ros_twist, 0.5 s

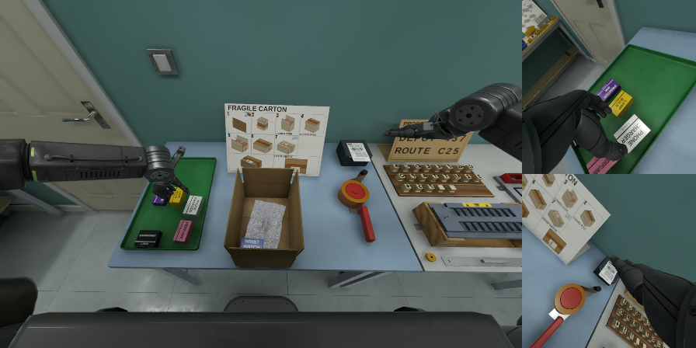R 498 -401 1143, -17 0 -99, 99 -1 -17, 24, tips 47 87 62, 22 120 81, 3 129 86, -15 119 85, -33 104 70. L 471 281 990, 4 -34 -94, -26 -91 32, 55, tips 13 -6 104, 18 -73 105, 4 -74 105, -10 -74 102, -23 -75 91. Base. Head 0 52. Camera 129 0 1525, 61 0 -79, 0 -100 0

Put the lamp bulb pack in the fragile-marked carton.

right_twist: {linear: {x: 0.000, y: 0.001, z: 0.000}, angular: {x: 0.00, y: 0.00, z: 0.00}}
right_gripper: {position: 0.025}
right_thumb: {thumb_x: 0.000, thumb_y: 0.000, thumb_z: 0.000}
right_index: {index_x: 0.000, index_y: 0.000, index_z: 0.000}
right_middle: {middle_x: 0.000, middle_y: 0.000, middle_z: 0.000}
right_ring: {ring_x: 0.000, ring_y: 0.000, ring_z: 0.000}
right_little: {little_x: 0.000, little_y: 0.000, little_z: 0.000}
left_twist: {linear: {x: 0.037, y: 0.065, z: -0.048}, angular: {x: -0.09, y: -0.06, z: 0.34}}
left_gripper: {position: 0.055}
left_thumb: {thumb_x: 0.000, thumb_y: 0.000, thumb_z: 0.000}
left_index: {index_x: 0.000, index_y: 0.000, index_z: 0.000}
left_middle: {middle_x: 0.000, middle_y: 0.000, middle_z: 0.000}
left_ring: {ring_x: 0.000, ring_y: 0.000, ring_z: 0.000}
left_little: {little_x: 0.000, little_y: 0.000, little_z: 0.000}
cmd_vel: {linear: {x: 0.000, y: 0.000}, angular: {z: 0.000}}
head: {pan: 0.00, tilt: 0.00}
